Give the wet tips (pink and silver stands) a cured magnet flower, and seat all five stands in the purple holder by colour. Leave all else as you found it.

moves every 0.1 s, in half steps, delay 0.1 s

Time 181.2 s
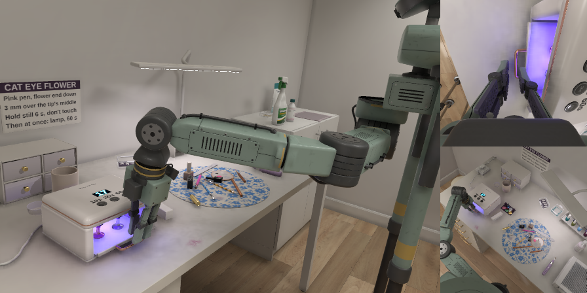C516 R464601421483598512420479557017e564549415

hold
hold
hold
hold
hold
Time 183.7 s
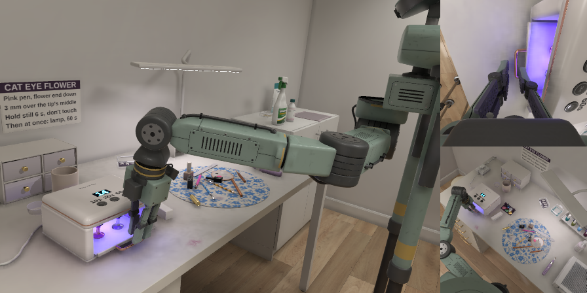C516 R464601421483598512420479557017e564549415

hold
hold
hold
hold
hold
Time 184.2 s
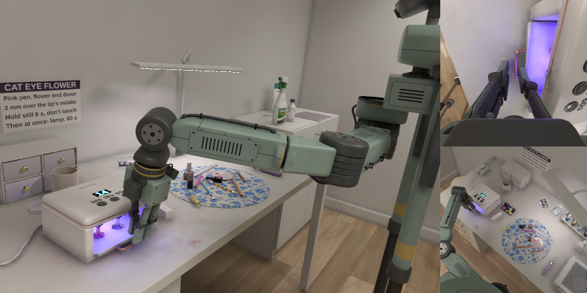C516 R464601421483598512420479557017e564549415

hold
hold
hold
hold
hold
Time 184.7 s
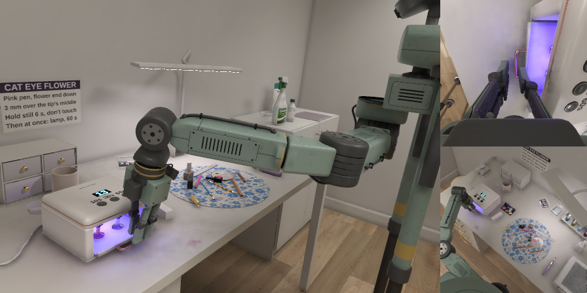C516 R464601421483598512420479557017e564549415

hold
hold
hold
hold
hold
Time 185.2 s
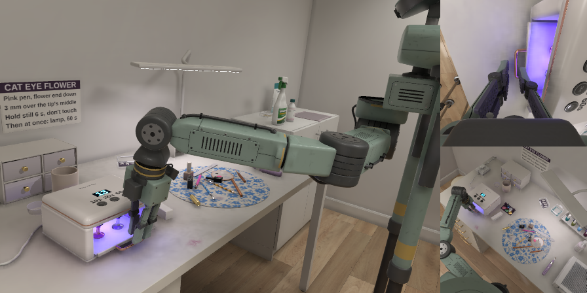C516 R464601421483598512420479557017e564549415

hold
hold
hold
hold
hold
